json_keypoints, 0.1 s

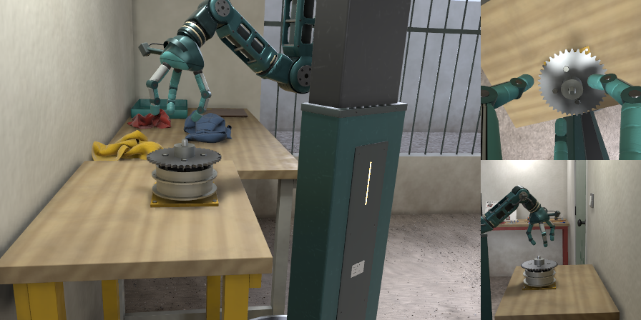R 124 320 204, 3 17 -98, 18 -97 -17, 83, tips 0 -50 152, 43 25 153, -43 25 152. Base. Camera -690 750 346, 77 -58 -27, -60 -80 3
{"arm": {"points": [121.0, 299.1, 322.5, 114.8, 369.8, 213.0, 133.3, 270.2, 195.8], "thumb": [0.0, -49.8, 152.1], "index": [42.9, 24.8, 152.5], "middle": [-42.9, 24.8, 152.2]}, "base": [0.0, 0.0, 0.000]}

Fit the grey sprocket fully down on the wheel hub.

{"arm": {"points": [120.3, 296.8, 333.7, 113.7, 382.0, 231.5, 134.7, 271.7, 203.6], "thumb": [0.0, -57.8, 152.1], "index": [49.9, 28.8, 152.5], "middle": [-49.9, 28.8, 152.2]}}
